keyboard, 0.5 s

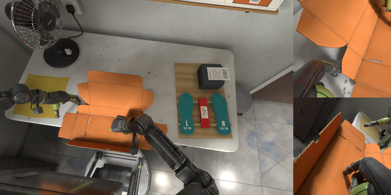R -115 794 119, -1 100 1, -98 -1 17, 62, tips 15 -6 125, 15 97 126, 6 43 71, -10 40 63, -22 39 57. L -390 778 223, 4 95 -31, -76 -18 -63, 96, tips 15 12 123, 24 -106 124, 7 -106 126, -10 -41 66, -21 -39 60. Base. Camera 809, 1 94 35, 100 -1 0

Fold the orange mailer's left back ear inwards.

R> x3 L> d18 r15 s55 q1 x1
